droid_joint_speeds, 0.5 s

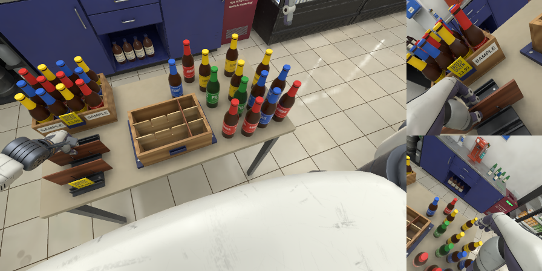R joints 87 72 -54 118 -102 93 -138, 489 -330 523, 0 0 -100, 100 0 0, 96, tips 15 -12 123, 21 106 124, 4 106 125, -13 107 122, -28 104 102. L joints 44 57 -73 91 33 -41 54, 571 332 92, 0 0 -100, -100 0 0, 2, tips 15 -37 125, 24 -53 126, 6 -54 126, -10 -40 66, -22 -39 59. Torso joints 811. Base. Head -20 61. Camera 112 -23 745, 46 -17 -87, -35 -94 0

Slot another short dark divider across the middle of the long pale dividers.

[0.00, 0.00, 0.00, 0.00, 0.00, 0.00, 0.00, 0.00, 0.000, 0.000, 0.000, 0.000, 0.000, 0.000, 0.000, 0.000, 0.000, 0.000, 0.000, 0.000, 0.000, 0.000, 0.000, 0.03, 0.04, 0.01, 0.06, 0.04, -0.05, -0.02, 1.00, 0.004, -0.026, -0.011, -0.003, 0.008, -0.005, -0.002, 0.013, -0.007, 0.000, 0.000, -0.010, 0.002, -0.001, -0.007, 0.000, 0.000, 0.000, 0.000, 0.00, 0.00]
